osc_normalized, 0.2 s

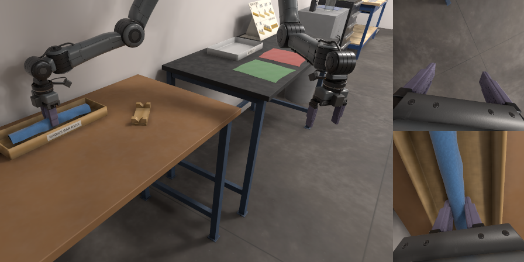R 240 -739 910, 0 1 -100, 78 63 0, 27. L 585 185 999, 0 0 -100, 0 100 0, 94. Camera 1323 -497 1489, -81 25 -52, 27 96 4

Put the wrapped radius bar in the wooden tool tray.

[0.029, 0.026, -0.039, 0.000, 0.000, 0.000, 1.00, 0.000, 0.000, 0.000, 0.000, 0.000, 0.000, -1.00]
